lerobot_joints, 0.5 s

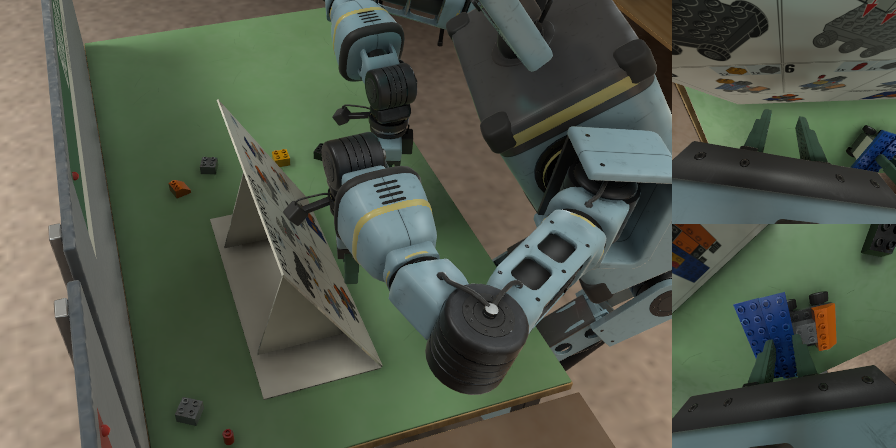R joints 136 21 -101 130 -85 78 -67, 333 -50 75, 0 0 -100, -11 -99 0, 25. L joints 130 53 -85 126 -81 95 -107, 418 215 132, 0 -1 -100, -1 -100 1, 36. Torso joints 305. Base. Camera 495 1019 981, -5 -73 -69, -100 6 1
{"right_j1.pos": 136.4, "right_j2.pos": 21.4, "right_j3.pos": -100.7, "right_j4.pos": 130.4, "right_j5.pos": -84.5, "right_j6.pos": 77.9, "right_j7.pos": -66.6, "right_grip.pos": 22, "left_j1.pos": 129.7, "left_j2.pos": 53.3, "left_j3.pos": -85.3, "left_j4.pos": 125.9, "left_j5.pos": -81.1, "left_j6.pos": 95.1, "left_j7.pos": -107.4, "left_grip.pos": 32, "t1.pos": 305.4, "forward.pos": 0.0, "left.pos": 0.0, "turn_left.pos": 0.0}

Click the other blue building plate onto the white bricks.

{"right_j1.pos": 136.7, "right_j2.pos": 21.5, "right_j3.pos": -100.3, "right_j4.pos": 130.3, "right_j5.pos": -83.7, "right_j6.pos": 78.3, "right_j7.pos": -66.9, "right_grip.pos": 0, "left_j1.pos": 129.7, "left_j2.pos": 53.3, "left_j3.pos": -85.2, "left_j4.pos": 125.9, "left_j5.pos": -81.1, "left_j6.pos": 95.2, "left_j7.pos": -107.4, "left_grip.pos": 32, "t1.pos": 305.4, "forward.pos": 0.0, "left.pos": 0.0, "turn_left.pos": 0.0}
